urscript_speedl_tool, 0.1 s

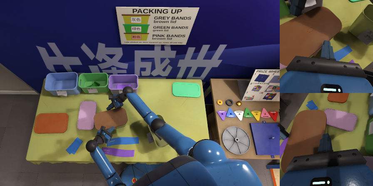R -230 1337 423, -67 66 -34, -46 -2 89, 0. L -195 1340 271, 45 66 61, 81 -1 -59, 0. Base. Camera 2247, 0 93 38, 100 0 0

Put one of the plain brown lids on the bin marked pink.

speedl(in_tool([0.006, -0.003, 0.004, -0.03, -0.01, -0.02]), a=5) # right
rq_move(254) # right
speedl(in_tool([0.000, 0.000, 0.000, 0.00, 0.00, 0.00]), a=5) # left
rq_move(255) # left
set_base([0.000, 0.000, 0.00])
